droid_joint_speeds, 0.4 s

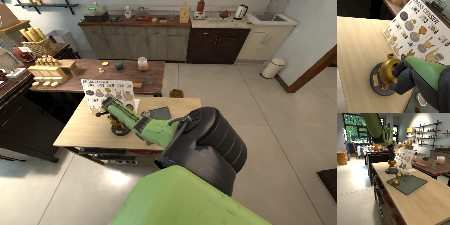R joints 38 7 51 -70 24, 632 -233 148, -25 17 -95, 86 -42 -30, 5, tips 14 39 123, 23 61 125, 6 56 125, -10 43 56. Torso joints 903. Base. Head -58 54. Camera 90 -63 849, 31 -50 -81, -85 -53 0

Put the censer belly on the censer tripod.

[0.03, 0.00, -0.09, 0.04, 0.02, 1.00, -0.001, -0.010, 0.003, 0.003, 0.006, 0.002, 0.000, 0.005, 0.001, 0.000, 0.000, 0.000, 0.000, 0.000, 0.000, 0.000, 0.00, 0.00]
